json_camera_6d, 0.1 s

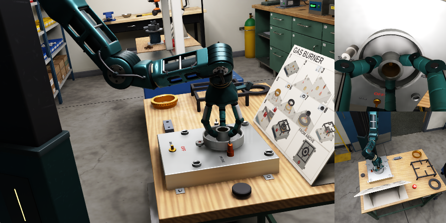R 164 56 975, 10 92 38, -15 39 -91, 34, tips 0 -24 152, 22 13 151, -22 13 151. Base. Camera 523, -11 -92 -37
{"arm": {"position": [0.164, 0.056, 0.975], "rotation": [0.984, -0.037, -0.174, -0.146, 0.389, -0.910], "gripper": 0.034, "thumb": [0.000, -0.024, 0.152], "index": [0.022, 0.013, 0.151], "middle": [-0.022, 0.013, 0.151]}, "base": [0.000, 0.000, 0.000]}

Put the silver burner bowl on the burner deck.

{"arm": {"position": [0.164, 0.063, 0.977], "rotation": [0.984, -0.039, -0.175, -0.146, 0.389, -0.910], "gripper": 0.019, "thumb": [0.000, 0.008, 0.134], "index": [-0.015, -0.008, 0.125], "middle": [0.014, -0.008, 0.125]}, "base": [0.000, 0.000, 0.000]}
